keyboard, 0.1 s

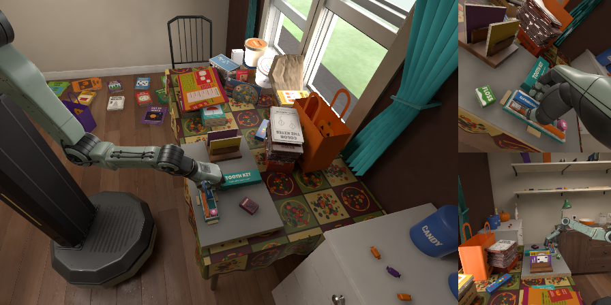R -22 801 517, 0 100 0, 96 0 27, 33, tips 20 30 149, 31 82 150, 8 82 150, -13 48 79. Base. Camera 1655, 6 75 66, 100 -8 0

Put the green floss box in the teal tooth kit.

> r9 e1 middle -1 -1 0
